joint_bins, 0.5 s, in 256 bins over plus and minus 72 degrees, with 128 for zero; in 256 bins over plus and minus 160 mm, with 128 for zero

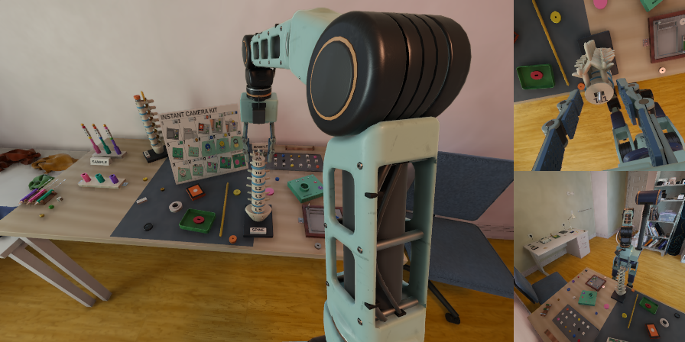R joints -9 21 6 79 -2 80 17, 525 117 345, -1 0 -100, -3 -100 0, 54. Torso joints 441. Base. Camera 6 133 702, 77 -2 -63, -2 -100 0

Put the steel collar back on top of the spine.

137 124 125 122 129 137 116 64 128 128 128 128
